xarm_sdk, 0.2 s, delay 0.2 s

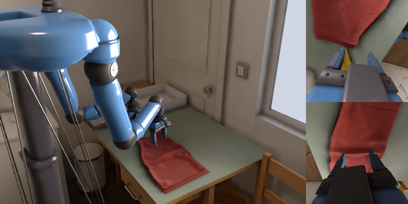R 497 -45 109, 8 0 -100, 99 9 8, 70. L 476 131 109, 6 -4 -100, -99 8 -6, 70. Base. Camera -427 -1080 949, 59 69 -41, 75 -66 -2
right.set_servo_cartesian([496.7, -45.1, 109.4, 175.6, 0.5, 95.3])
right.set_gripper_position(632)
left.set_servo_cartesian([475.9, 131.3, 109.2, -176.4, -2.3, -94.8])
left.set_gripper_position(635)
base.move(0.0, 0.0, 0.0)

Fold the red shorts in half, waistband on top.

right.set_servo_cartesian([477.6, -19.5, 108.9, 174.5, -2.1, 83.5])
left.set_servo_cartesian([495.1, 142.2, 108.0, -177.9, -2.7, -108.9])
base.move(0.1, 0.0, 0.0)
